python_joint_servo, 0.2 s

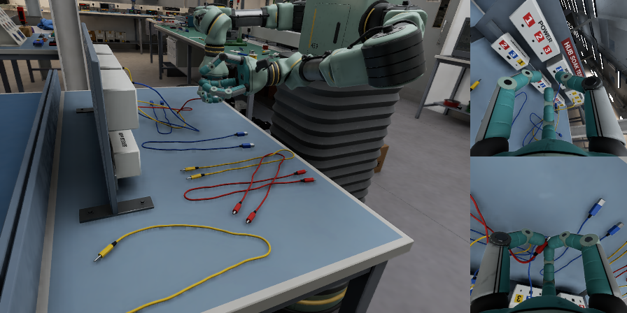R joints 84 24 -88 105 -132 111 141, 465 -70 90, 0 0 -100, 11 99 0, 6, tips 0 -15 132, 5 5 131, -9 6 131. L joints 84 42 -111 134 16 -104 -44, 568 139 216, 98 -14 -10, 10 -2 99, 26, tips 0 21 146, 18 -11 146, -19 -11 147. Torso joints 400. Base. Camera 828 814 384, -41 -79 -46, -90 43 8
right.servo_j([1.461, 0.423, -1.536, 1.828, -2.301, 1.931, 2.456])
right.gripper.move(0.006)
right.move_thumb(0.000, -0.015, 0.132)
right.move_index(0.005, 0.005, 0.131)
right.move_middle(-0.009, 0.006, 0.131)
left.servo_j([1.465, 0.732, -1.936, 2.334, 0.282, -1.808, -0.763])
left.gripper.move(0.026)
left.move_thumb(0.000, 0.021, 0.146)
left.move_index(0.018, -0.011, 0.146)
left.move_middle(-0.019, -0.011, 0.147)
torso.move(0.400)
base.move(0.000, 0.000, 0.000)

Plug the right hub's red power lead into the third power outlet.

right.servo_j([1.560, 0.415, -1.558, 1.789, -2.220, 1.924, 2.175])
right.gripper.move(0.000)
right.move_thumb(0.000, -0.008, 0.128)
right.move_index(0.000, -0.002, 0.127)
right.move_middle(-0.003, 0.000, 0.126)
left.servo_j([1.465, 0.732, -1.936, 2.333, 0.282, -1.807, -0.763])
left.gripper.move(0.027)
left.move_index(0.019, -0.011, 0.147)
left.move_middle(-0.018, -0.011, 0.147)
